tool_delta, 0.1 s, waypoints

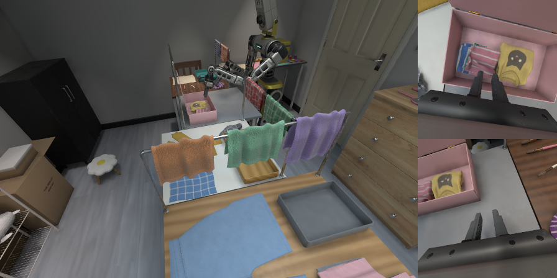R 30 654 1638, -63 77 -13, -20 0 98, 24. L -68 623 1321, -30 95 -8, -20 2 98, 20. Base. Camera 1583, -4 64 77, 100 6 0

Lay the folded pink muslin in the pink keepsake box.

R500500499501500500500 L486506483500500501540 B501500500
